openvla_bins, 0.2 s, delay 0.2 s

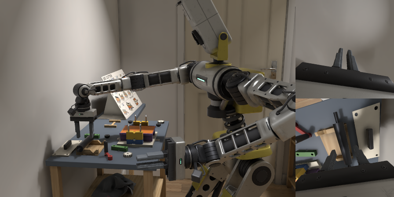R -287 168 1347, 2 98 21, -99 -1 15, 52. L -19 175 810, -98 7 -19, -2 -98 -21, 13. Base. Camera 511, -2 -98 -21

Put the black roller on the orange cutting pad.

128 134 129 128 128 128 120 128 128 128 128 128 128 30 128 128 128
